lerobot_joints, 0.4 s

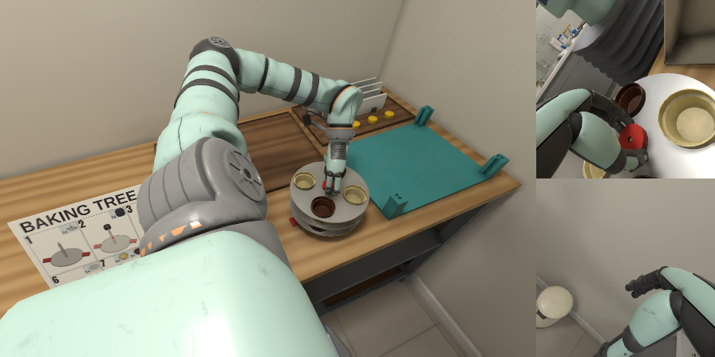R joints 5 90 26 92 -121 99 153, 401 -541 384, 0 0 -100, 100 0 0, 81, tips 13 -10 103, 18 89 104, 3 90 105. L joints 37 88 -55 97 -81 92 43, 321 393 122, 0 0 -100, 44 90 0, 30, tips 13 -18 104, 18 -60 105, 3 -62 105. Torso joints 364. Base. Head 67 48. Camera 34 73 613, 24 61 -75, 92 -39 -2
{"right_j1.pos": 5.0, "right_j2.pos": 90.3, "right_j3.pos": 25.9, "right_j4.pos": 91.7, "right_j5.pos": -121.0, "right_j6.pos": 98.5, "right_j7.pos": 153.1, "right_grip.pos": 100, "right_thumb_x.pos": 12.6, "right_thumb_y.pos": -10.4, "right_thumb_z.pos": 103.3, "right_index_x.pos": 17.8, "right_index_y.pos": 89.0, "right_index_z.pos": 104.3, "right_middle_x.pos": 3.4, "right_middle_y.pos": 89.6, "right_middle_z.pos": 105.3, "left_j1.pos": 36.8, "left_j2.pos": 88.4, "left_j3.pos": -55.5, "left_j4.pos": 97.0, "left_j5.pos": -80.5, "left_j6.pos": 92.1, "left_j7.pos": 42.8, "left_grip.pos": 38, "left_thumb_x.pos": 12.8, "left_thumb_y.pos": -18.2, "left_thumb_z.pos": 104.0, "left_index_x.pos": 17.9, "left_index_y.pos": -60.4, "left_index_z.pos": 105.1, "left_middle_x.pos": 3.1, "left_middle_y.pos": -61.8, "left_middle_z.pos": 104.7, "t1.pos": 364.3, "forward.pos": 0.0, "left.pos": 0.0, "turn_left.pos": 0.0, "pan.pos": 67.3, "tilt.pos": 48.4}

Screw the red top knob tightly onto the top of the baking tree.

{"right_j1.pos": 4.7, "right_j2.pos": 90.2, "right_j3.pos": 26.3, "right_j4.pos": 91.8, "right_j5.pos": -121.0, "right_j6.pos": 98.7, "right_j7.pos": 153.0, "right_grip.pos": 100, "right_thumb_x.pos": 12.6, "right_thumb_y.pos": -10.3, "right_thumb_z.pos": 103.3, "right_index_x.pos": 17.8, "right_index_y.pos": 89.0, "right_index_z.pos": 104.3, "right_middle_x.pos": 3.4, "right_middle_y.pos": 89.6, "right_middle_z.pos": 105.3, "left_j1.pos": 55.1, "left_j2.pos": 80.2, "left_j3.pos": -71.6, "left_j4.pos": 97.0, "left_j5.pos": -108.9, "left_j6.pos": 119.6, "left_j7.pos": -0.3, "left_grip.pos": 19, "left_thumb_x.pos": 13.2, "left_thumb_y.pos": -26.3, "left_thumb_z.pos": 102.3, "left_index_x.pos": 17.9, "left_index_y.pos": -54.4, "left_index_z.pos": 104.1, "left_middle_x.pos": 4.1, "left_middle_y.pos": -57.7, "left_middle_z.pos": 104.8, "t1.pos": 364.2, "forward.pos": 0.0, "left.pos": 0.0, "turn_left.pos": 0.0, "pan.pos": 67.3, "tilt.pos": 48.4}
